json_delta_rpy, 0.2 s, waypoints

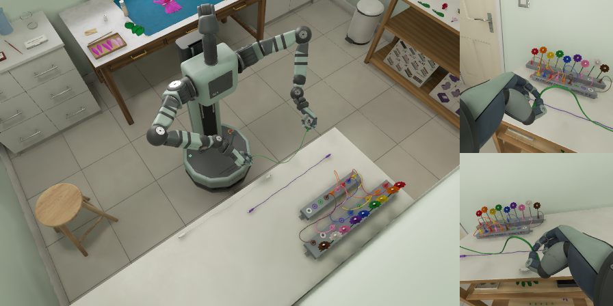R 510 -81 172, 30 79 -54, 94 -35 2, 0, tips 15 30 90, 16 44 92, 6 37 55, -8 36 49. L 537 264 168, 54 -66 -53, -78 -63 0, 0, tips 14 -31 90, 16 -45 92, 5 -37 55, -9 -35 49. Base. Camera 1102 -589 1570, -43 27 -86, 58 82 -3

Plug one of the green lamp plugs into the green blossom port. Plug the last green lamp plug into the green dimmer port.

{"right": {"position": {"x": -1.5, "y": 4.0, "z": 1.0}, "rotation": {"roll": 2.7, "pitch": -0.8, "yaw": -0.5}, "grip": 0.01, "thumb": {"thumb_x": 0.6, "thumb_y": 3.7, "thumb_z": -1.6}, "index": {"index_x": 0.5, "index_y": -3.5, "index_z": -2.0}, "middle": {"middle_x": 0.0, "middle_y": 0.0, "middle_z": 0.1}, "ring": {"ring_x": 0.0, "ring_y": 0.0, "ring_z": 0.1}}, "left": {"position": {"x": -0.9, "y": 0.2, "z": 0.5}, "rotation": {"roll": -2.0, "pitch": -1.0, "yaw": 0.5}, "thumb": {"thumb_x": 0.5, "thumb_y": -2.4, "thumb_z": -1.4}, "index": {"index_x": 0.7, "index_y": 3.6, "index_z": -1.9}, "middle": {"middle_x": 0.0, "middle_y": 0.4, "middle_z": -0.6}, "ring": {"ring_x": 0.0, "ring_y": 0.0, "ring_z": 0.1}}}
